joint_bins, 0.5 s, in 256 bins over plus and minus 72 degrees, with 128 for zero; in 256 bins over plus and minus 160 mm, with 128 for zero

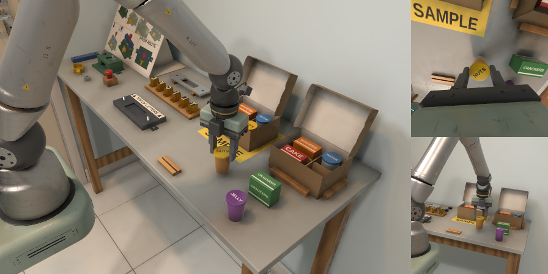R joints 35 24 16 115 -10 42 -30, 460 -162 76, 0 0 -100, 29 -96 0, 47. Torso joints 461. Base. Camera 11 -663 610, 50 64 -59, 79 -62 0

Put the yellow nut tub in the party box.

128 125 124 107 133 150 139 103 128 128 128 128
